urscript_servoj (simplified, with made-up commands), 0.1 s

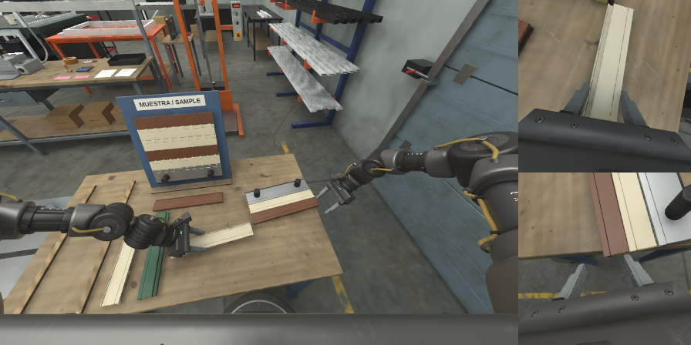R joints 85 38 -132 75 -29 36 -149, 526 -284 17, -16 53 -84, 96 29 0, 68. L joints 71 58 -119 125 -20 -20 -120, 360 212 29, 16 -53 -83, -96 -29 0, 55. Torso joints 824. Base. Head 0 49. Camera 129 -1 678, 66 0 -75, 0 -100 0
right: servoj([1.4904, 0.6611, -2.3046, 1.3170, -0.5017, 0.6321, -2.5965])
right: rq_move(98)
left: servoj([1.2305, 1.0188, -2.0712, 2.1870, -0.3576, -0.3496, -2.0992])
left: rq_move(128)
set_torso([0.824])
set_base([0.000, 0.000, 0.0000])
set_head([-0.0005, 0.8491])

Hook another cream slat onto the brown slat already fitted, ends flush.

right: servoj([1.4894, 0.6606, -2.3048, 1.3149, -0.5011, 0.6338, -2.5973])
left: servoj([1.1994, 0.9945, -2.0675, 2.1597, -0.3333, -0.3587, -2.1124])
left: rq_move(151)
set_base([0.000, 0.000, -0.0004])
